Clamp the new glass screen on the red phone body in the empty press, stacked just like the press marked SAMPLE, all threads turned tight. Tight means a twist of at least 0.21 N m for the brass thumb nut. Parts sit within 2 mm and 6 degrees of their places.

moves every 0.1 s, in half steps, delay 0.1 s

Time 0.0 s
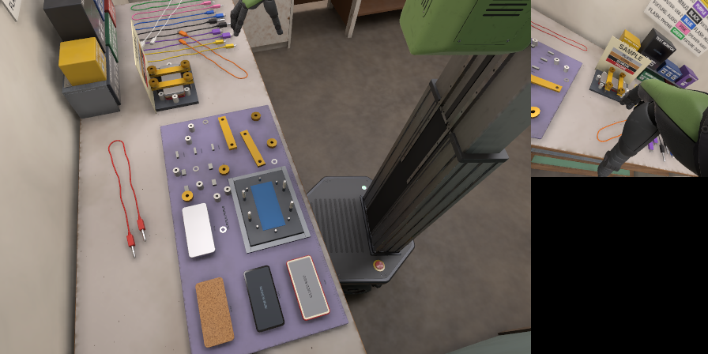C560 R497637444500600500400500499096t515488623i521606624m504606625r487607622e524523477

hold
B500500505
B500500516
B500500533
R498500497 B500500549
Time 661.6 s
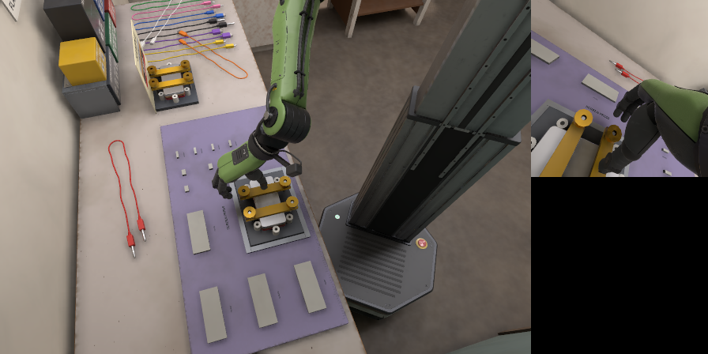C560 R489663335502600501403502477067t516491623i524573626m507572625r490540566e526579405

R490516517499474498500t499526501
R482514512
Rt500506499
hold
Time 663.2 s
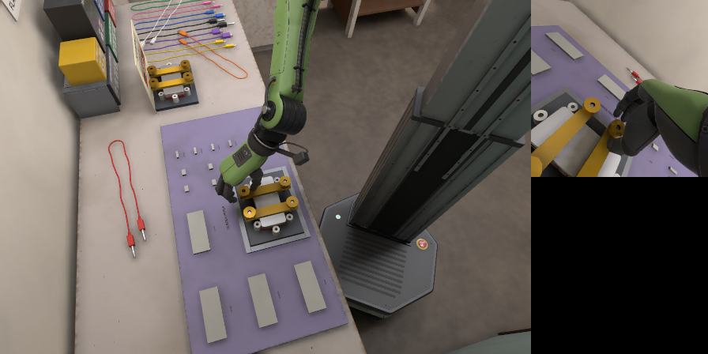C560 R490665336501600501410501457036t515521624i524573626m507573625r490540566e524575407

hold
hold
hold
Rt500500501
hold
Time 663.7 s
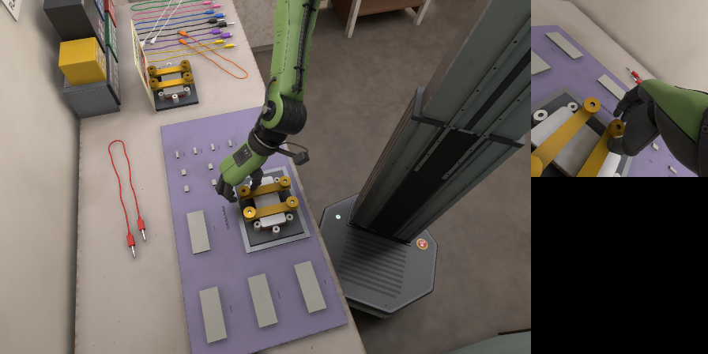C560 R490665336501600501410501457036t515521624i524573626m507573625r490540566e524575407

hold
R500500500
Rt500506500i500494500m500495500
hold
Rt500507500i500494500m500495500
Rt500507500i500494500m500495500
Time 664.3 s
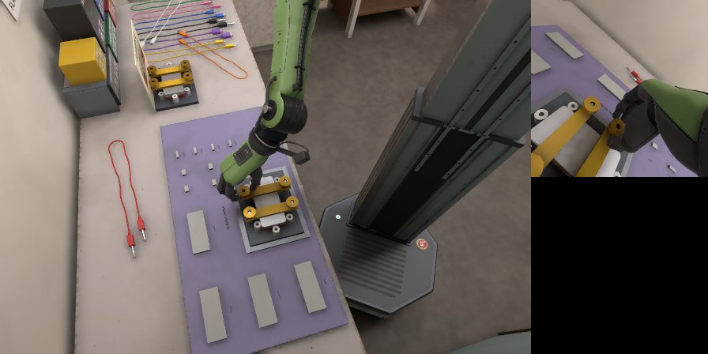C560 R490665336501600501410502457027t515526625i524568626m507568625r490540566e524575407

Rt500506500i500494500m500495500
R498502497t500507499i500496500m500495500
Rt500502499i499499499m500494500
Rt501513496i499493498m499496498r500500499
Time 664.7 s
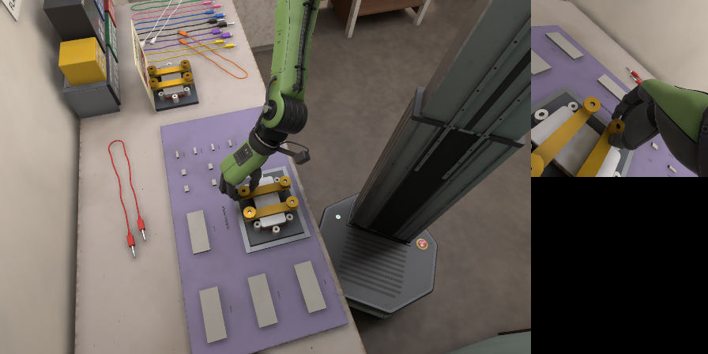C560 R490665336501600501410502457021t515528626i524565626m507564626r490540566e524575407

Rt503529489i497484495m499489494r500500497
Rt505543479i497477491m499482490
Rt506546476i496476490m499481490r500500497
Rr500500497
Rt506544477r500500497
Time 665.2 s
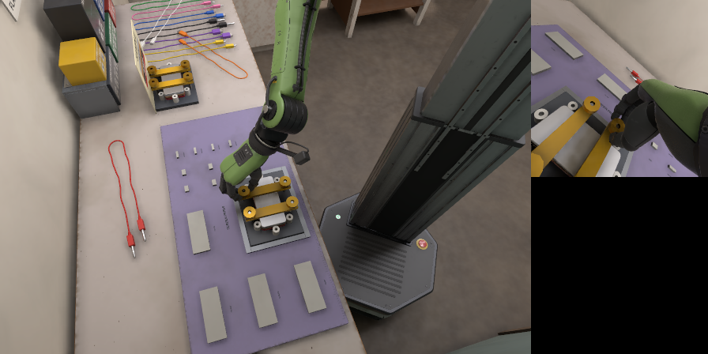C560 R490665337501600501409502458017t515530624i526563626m507562624r490540563e524575407

Rt507544477r500500497
Rr500501497
R498500497500514500500
R498500497500542500500r500501498
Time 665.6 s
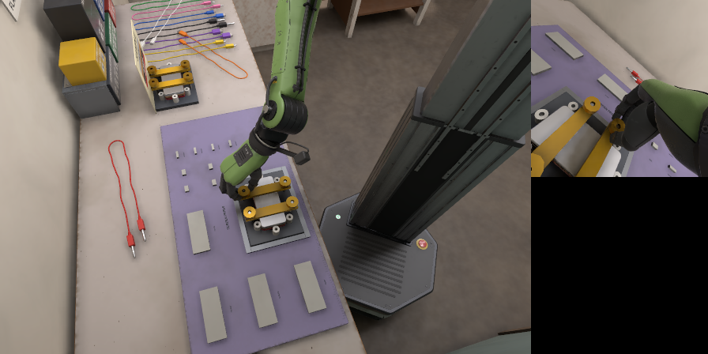C560 R490665336501600501410502457017t514530624i524563626m506562624r490540559e524575407

R497500495500562500500
R497500495500570500500t510544477r500501498
R496500498500570500500t514545476
R496500498500572500500
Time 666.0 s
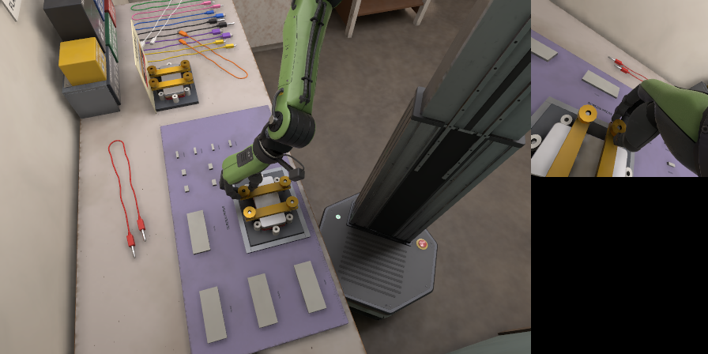C560 R490665336502600500400502493016t506531624i524560625m507563625r490541557e529584403

R497500499503558501500t521544477i497482492m498479490r500501499
R500500500503530501500t525544477m498479489
hold
Rt527543476
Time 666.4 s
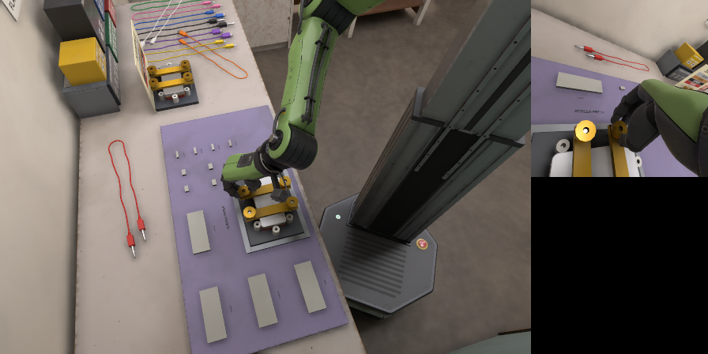C560 R490665336502600500404502529011t501533622i525557624m506562624r490543556e532591396

Rt526543476i494482492m496479489
R500500493500502500500
Rt526543476i494480491
R499500498500500500500
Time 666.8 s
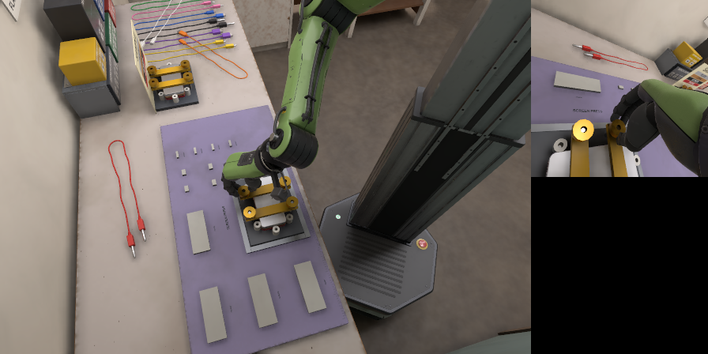C560 R490665336502600500405502530012t503533623i525559625m507561624r490543556e532591396

R499500498i493479490m499482491
Ri490478489m499485492
Ri489477488
Rt520541479m498486492
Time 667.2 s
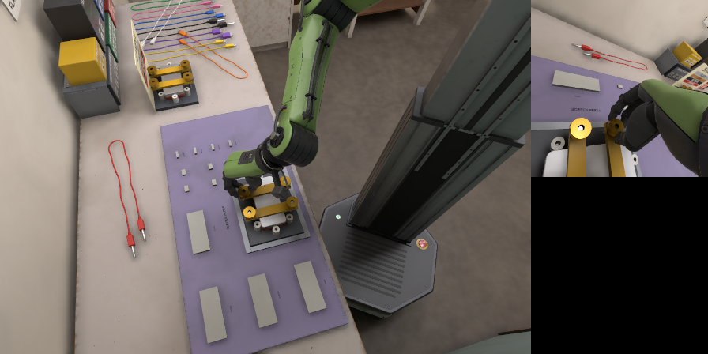C560 R490665337502600500404502529010t507533623i530559625m507558623r490543556e532591397

Rt512519494i496489496m500493497
Rt502500500i503499500m501500500
Rt501498500i504500499m501502500
Rt501498500i502502499m501504500
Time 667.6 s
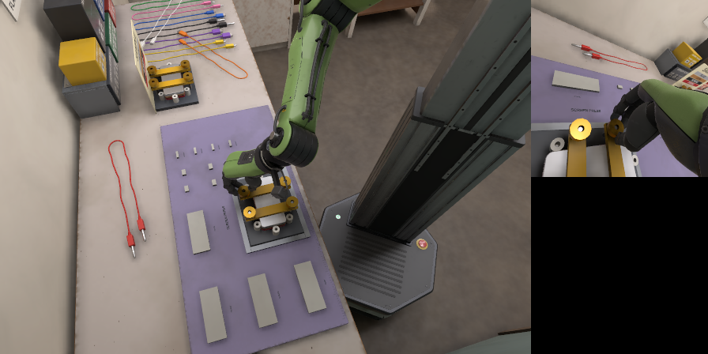C560 R490665337502600500404502529013t506532623i527561625m507558623r490543556e532591397

Rt502498500i502503499m501504500
Rt506492500i500509500m500511501r500499503
Rt510489501i498510501m500515502r500499505
Rt512490501m499512502r500499506
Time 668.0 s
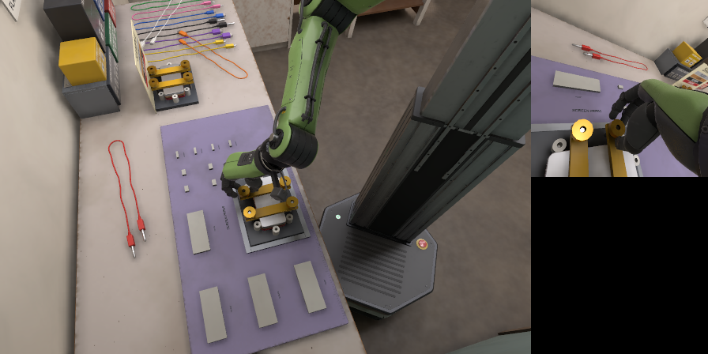C560 R490665336502600500405502530022t506527623i530565624m508564624r490543556e532591397

Rt506497501i496504501m499503501r500499506
Rt501501500i496501500m499498500r500499505
Rt499503500r500499504
hold
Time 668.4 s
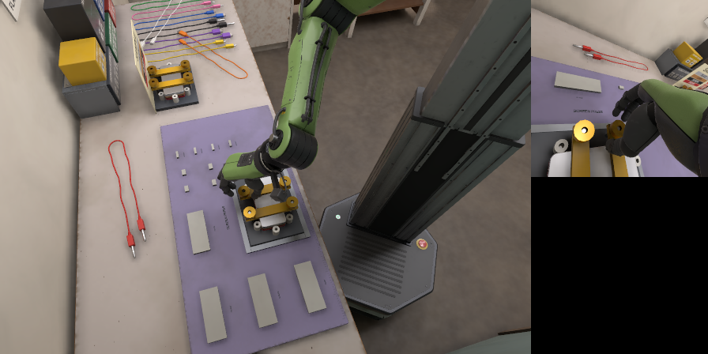C560 R490665336502600500404502530039t516519624i526573625m507574625r490541564e532591396

hold
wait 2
R503498501
R506498501500502500500
R506498501
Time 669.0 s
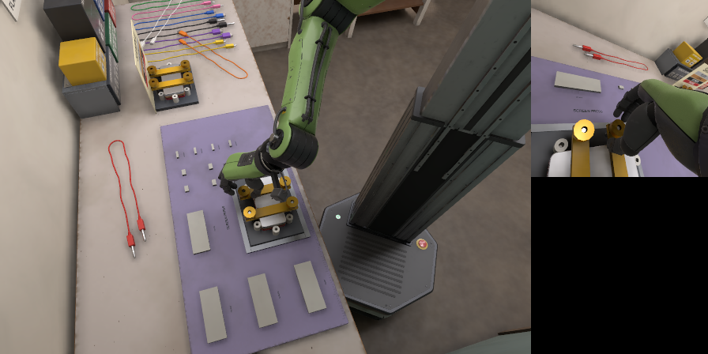C560 R490665336502600500405502530036t515521624i524572625m506573625r490540566e532591396

hold
hold
hold
R500498500500478500500
R502494499500458500500
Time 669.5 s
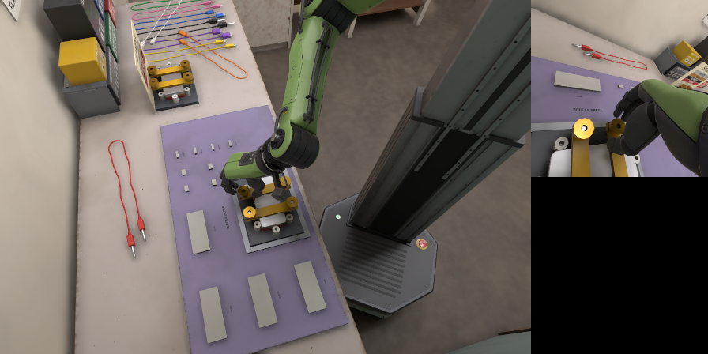C560 R491665336502600500405502530036t515521624i524572625m506573625r490540566e533591397

R502494499500448500500
R502494499498448501500
R501500502500448500500
R501504502500448500500
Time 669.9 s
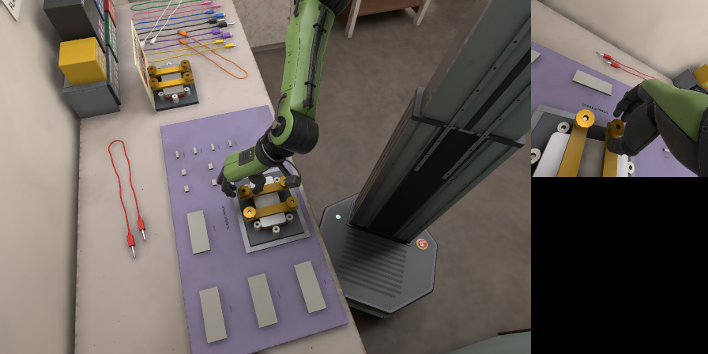C560 R491664336502600500400502498036t515521624i524572625m506573625r490540566e529584403

R500506500500448500500
R502504499498452501500
R501502502498470501500
hold
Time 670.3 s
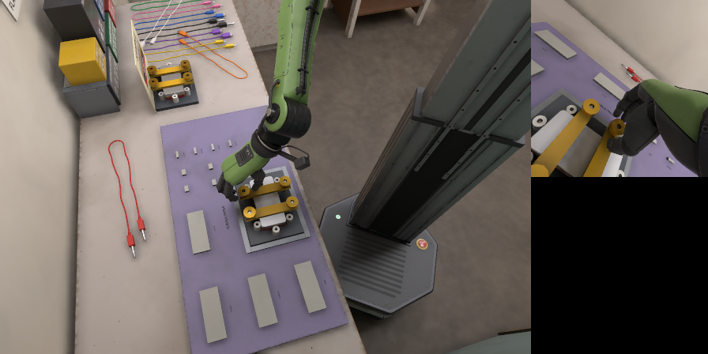C560 R491665336501600501408502462036t515521624i524572625m506573625r490540566e525576407

R502500499500498500500
hold
hold
hold
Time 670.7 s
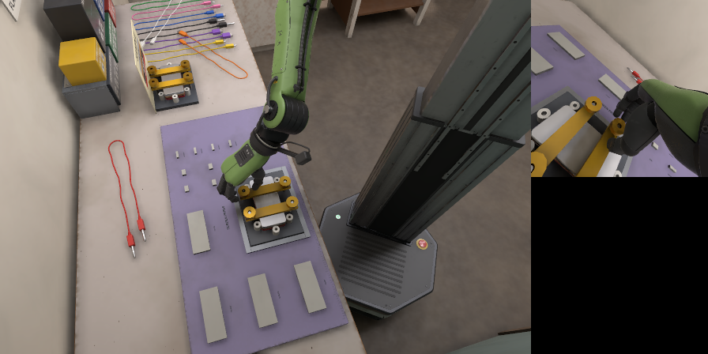C560 R491665336501600501410502457036t515521624i524572625m506573625r490540566e524575408

hold
R497500499t500503500i500496500m500496500
Rt500504500m500495500
Ri500496500m500495500
Rt500504500i500496500m500495500
Ri500496500m500495500
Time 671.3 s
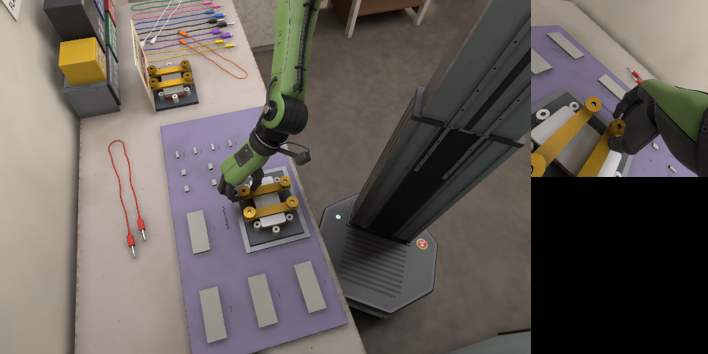C560 R491665336501600501410502457029t515524624i524568625m506568625r490540566e524575407

Rt500503500i500496500m500495500
Rt500504500i500495500m500500499
Ri499500500m500501500
Rt500507498i499496499m500495498
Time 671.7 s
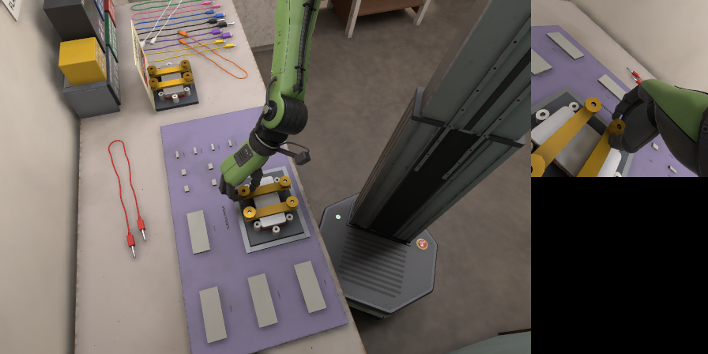C560 R490665336501600501410502457022t515527624i524564626m506565625r490540566e524575407

Rt502523492i498489496m499487495r500500497
Rt503530488i498483494m499483493
Rr500500497
Rt504530488i497483495m500485494r500500497
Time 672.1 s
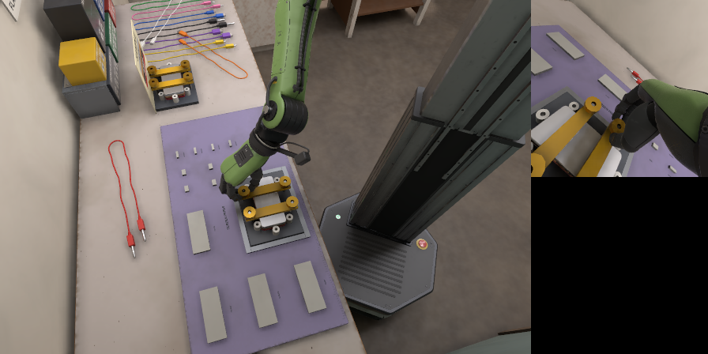C560 R490665336501600501410502457018t515530624i524564625m506563625r490540563e524575407

Rt504531487i497483494m500485493
Rr500500497
R502498499500504500500t504532486m499484493r500500497
R502498499499526498500
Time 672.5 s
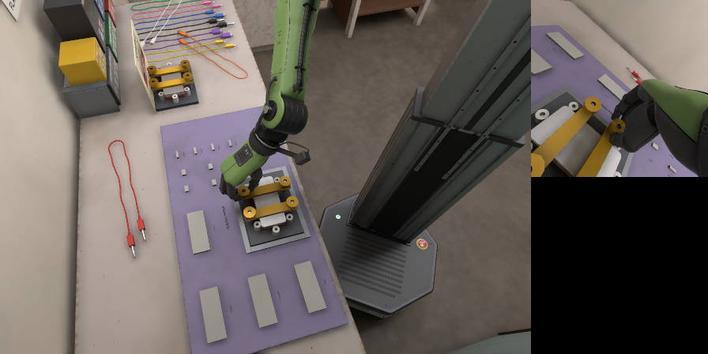C560 R490665336501600501410502457018t515530624i525563625m507563625r490541560e524575407

R502498499499552498500t505533486r500501497
R501498497502566499500t506535484i496482493m498482492
R501498497502568499500t509538481i495481492m498480490
R499498498500566500500t513540479i495481492m498478489r500501499
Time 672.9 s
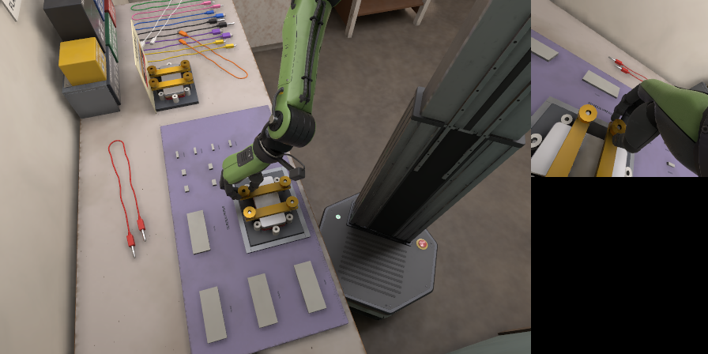C560 R490665336502600500400502492017t508530623i525561625m506563625r490541557e528582404

R500498500500566500500t515540479
R500500500503568501500t517540479r500502499
R499500498501564502500t517540479i497480491m505485492
R499498498501542502500
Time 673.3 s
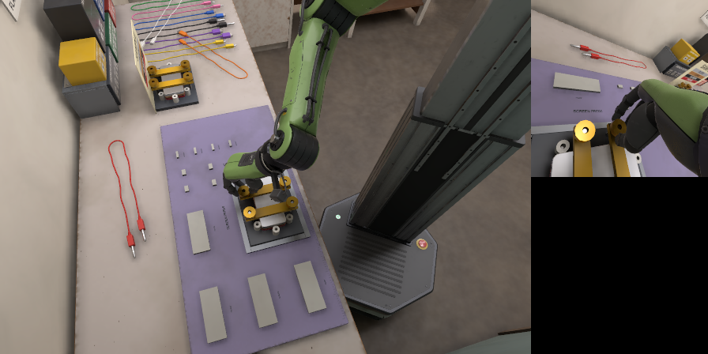C560 R490665336502600499408502538013t505532622i523561625m500558624r490543556e533592396

Rt521539480i497479491
R501498497t523538480m502482491
hold
Rt522539479i492480490
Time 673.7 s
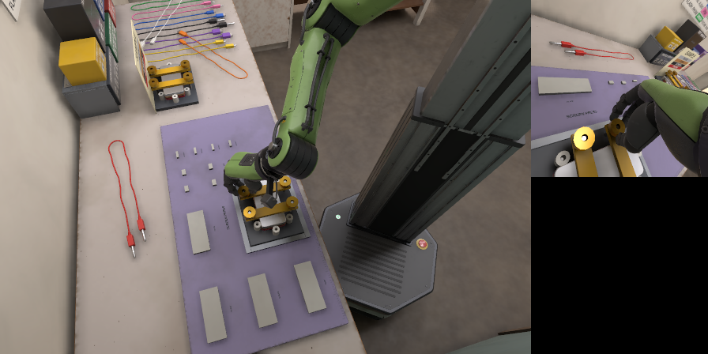C560 R490665337501600500413501549012t506533622i528560624m506560624r490544555e534595392

hold
R499500498500500500500t523539479i493478490
Ri501478491m498485492
hold
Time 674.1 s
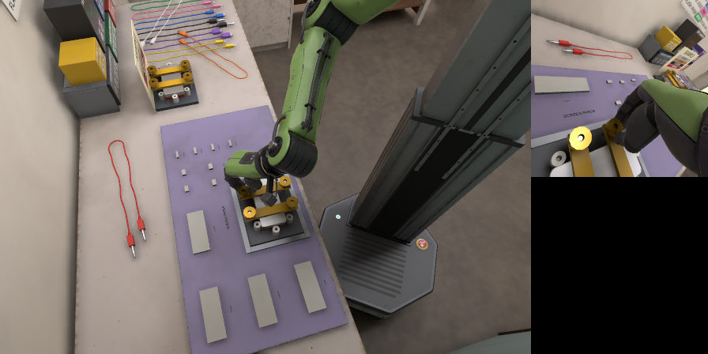C560 R491665338501600500413501550010t509533622i522562625m507555622r490544555e534595392

R495500486i497476489m499495497
Ri495473487m500503502
hold
Rt514529486i500480492
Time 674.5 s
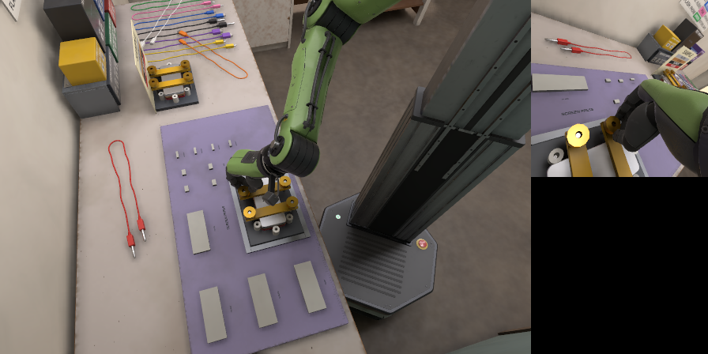C560 R491665339501600501414500550004t512537622i522563625m506548619r490544555e534595393

Rt504509498i497493498m500499500
Rt499498500i496501500m500498498
Rt500496500i499503500m500500498
Rt502496500i499503500m500502499
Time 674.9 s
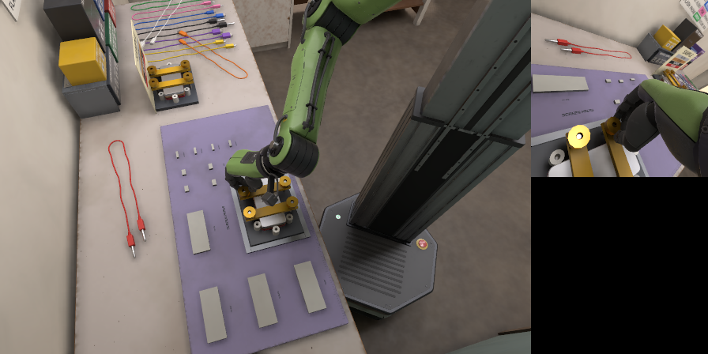C560 R491665338501600501414500550007t508534622i521565625m506548619r490544555e534595393

Rt503495500i499504500m500504500
Rt505488501i500510500m501519504r500498504
Rt506487502i502507500m501526506r500497506
Rt505491502i501503500m501530507r500498507
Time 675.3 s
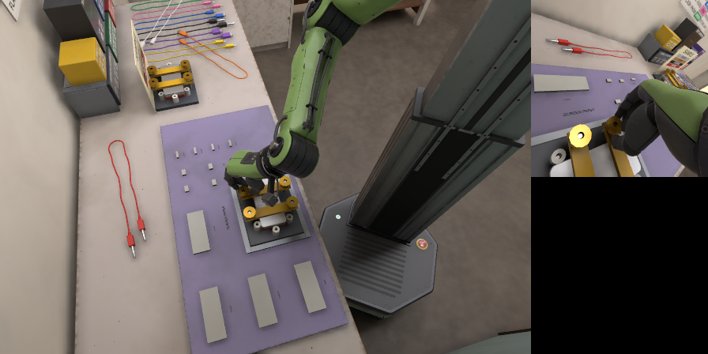C560 R491665338501600500414501550023t512525623i521572625m506555619r490542557e534595392

Rt502498501i502498500r500499506
Rm500502501r500499504
R502500503i502499500m500494500r500499503
Ri501500500m500493500
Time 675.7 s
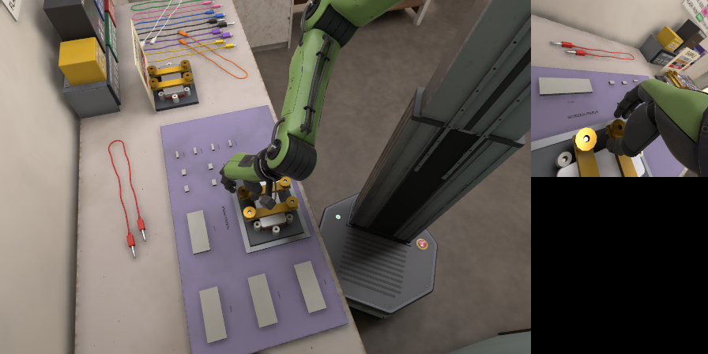C560 R490665336501600500413501550039t515520624i523572625m507578625r490540565e534595392

Rr500500501
hold
hold
hold
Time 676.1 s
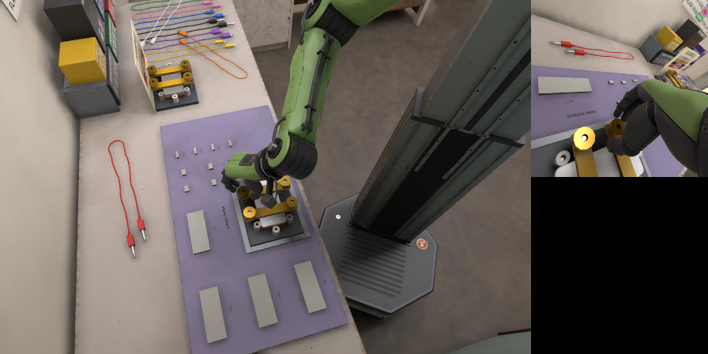C560 R490665336501600500413501549037t515521624i524572625m507573625r490540566e534595392

R502496499500478500500
R501492497499458498500
R501492497499448498500
R502496499499446498500
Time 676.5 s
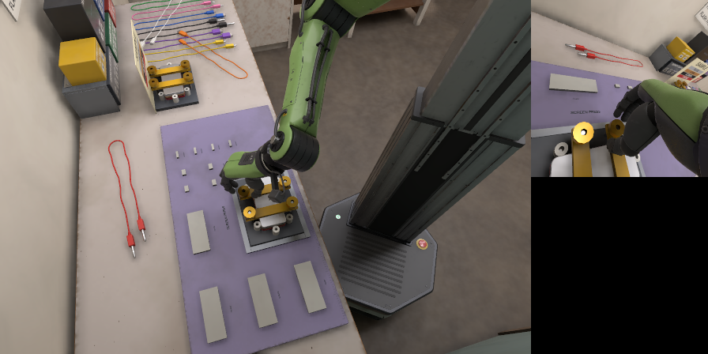C560 R490664336502600500405502532037t515521624i524572625m507573625r490540566e533592395

R502498499500446500500
R502498499500446500500
R502502499500448500500
R503504501500448500500
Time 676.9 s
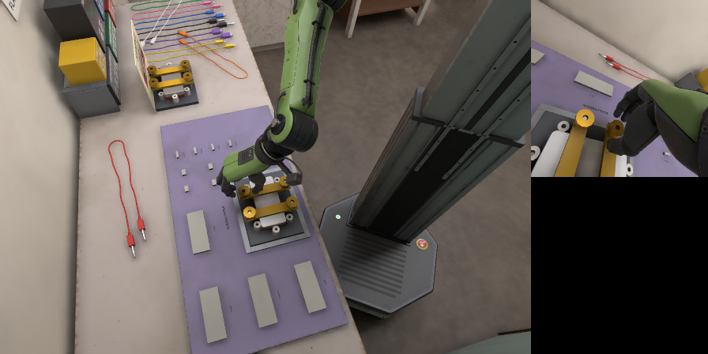C560 R490664336502600501400502494037t515521624i524572625m507573625r490540566e529584403

R501506502500448500500
R501504502498450501500
R501502502498468501500
hold
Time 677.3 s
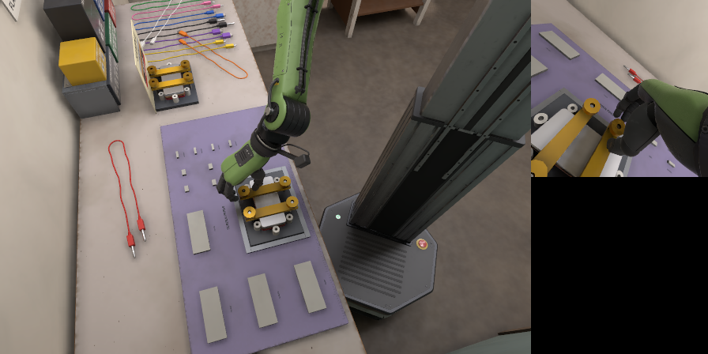C560 R491665336501600501409502459037t515521624i524572625m507573625r490540566e525576407

hold
R502500499500500500500
Rt500503500i500496500m500496500
R499502498t500504500i500495500
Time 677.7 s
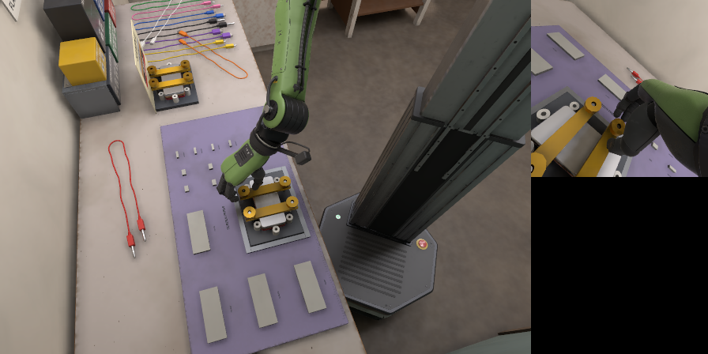C560 R491665336501600501410502457036t515521624i524572625m507573625r490540566e524575407

Rm500495500
R500500500t500504500i500495500m500496500
Ri500495500m500496500
Rt500503500i500495500m500495500
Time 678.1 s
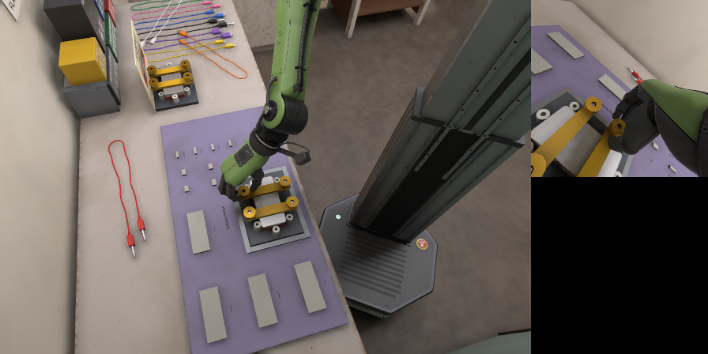C560 R491665336501600501410502457026t515525624i524566625m507567625r490540566e524575407

Rt500503500i500501500m500501500
Rt500504501i500501500m500501500
hold
Rt500506499i499495499m499496499
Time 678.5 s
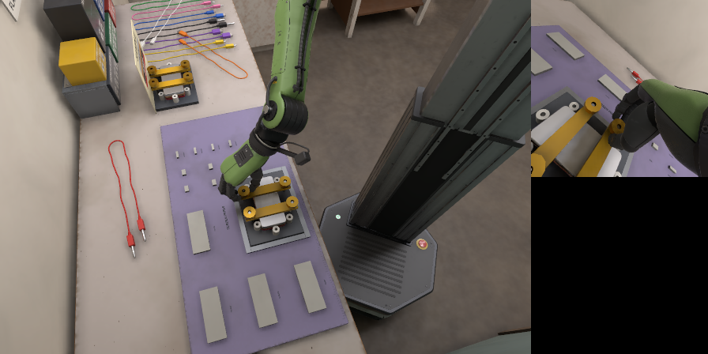C560 R491665336501600501410502457023t515528625i524566626m507567625r490540566e524575407

Rt502522492i498486496m499487495r500501498
Rt504536483i497478492m499480491r500500497
Rt505539479i497477491m499479490
Rt505540479i496477491m499479491r500500497
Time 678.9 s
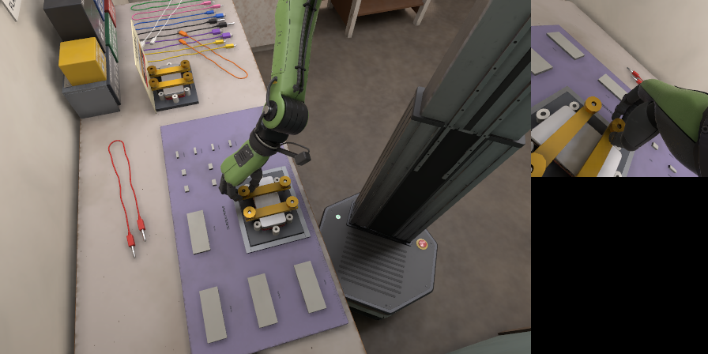C560 R491665336501600501410502457017t516531624i525563625m506564624r490540564e524575407

Rr500500497
hold
Rr500500497
R500498500500504500500
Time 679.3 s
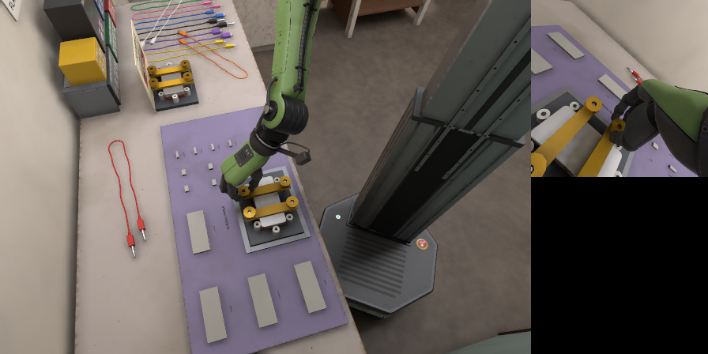C560 R491665336501600501410502457016t515531624i525562625m504562625r490540561e524575407

R499498498500526500500
R499500498499552498500r500501498
R499498498500566500500
R499498498502568499500t509541478r500501498
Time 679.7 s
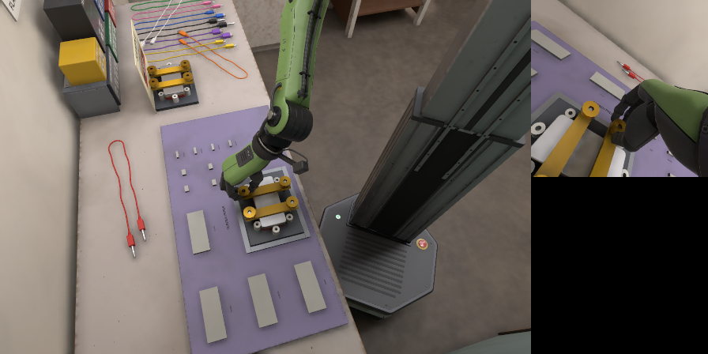C560 R491665336502600500402502479015t511531624i525560625m504563625r490541558e527579406

R498500501502568499500
R498500501500570500500t515541478i495482492m501479489r500501499
R498500504501570502500t519541479
R501500504504566502500
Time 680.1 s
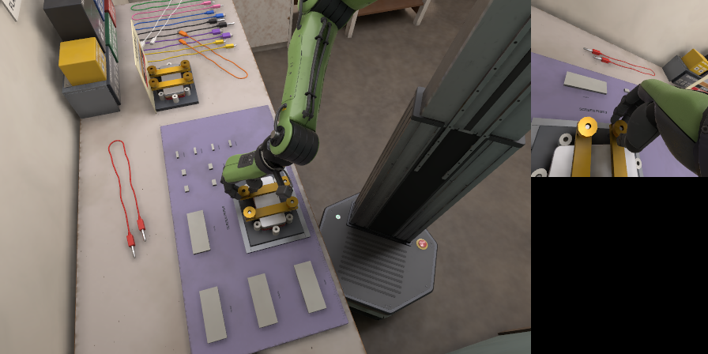C560 R490665335502600499403502526014t502532622i524557624m506564625r490542556e532590398

R504498502503544501500t524541478r500501499
hold
Rt528541478m497478489
hold
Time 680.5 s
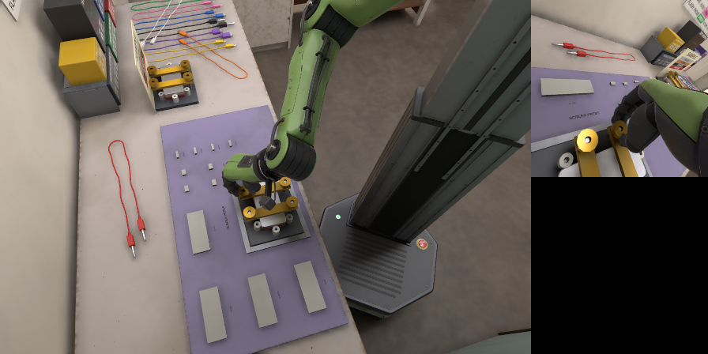C560 R490665335501600499413501549012t500533622i523557624m508564625r490543555e534595392

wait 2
Rt520533486i497486494m494481491
Rt509512498i499495498m497494498
Rt500499500i500501500m501500500
Rt501498500i500502500m502502500
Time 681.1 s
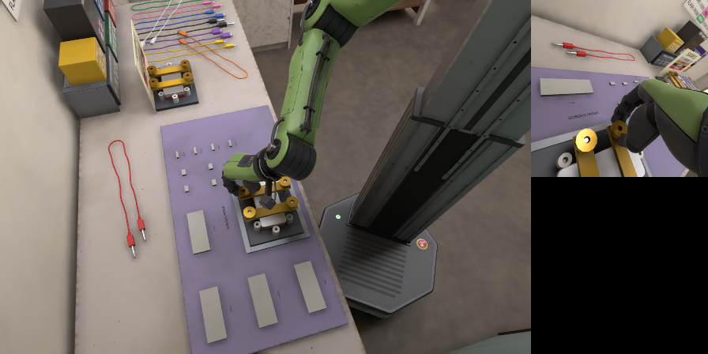C560 R490665336501600500413501549013t501532622i524558624m510564625r490543555e534595392

Rt501497499i500504500m502503499
Rt501496500i500504500m501504499
Rt508489501i500512500m500510499r500498505
Rt511491502i500513500m497507500r500497506
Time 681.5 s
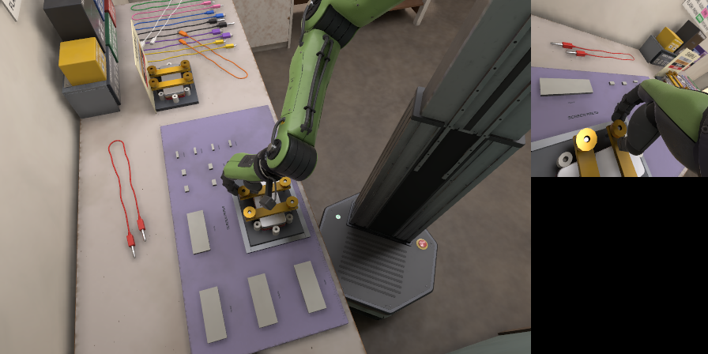C560 R490665336501600500413501549021t501529622i525563625m512568625r490543555e534595391

Rt511495502i499509501m495503501r500497507
Ri499502501m496498501r500499506
Rt504501501m497498501
hold
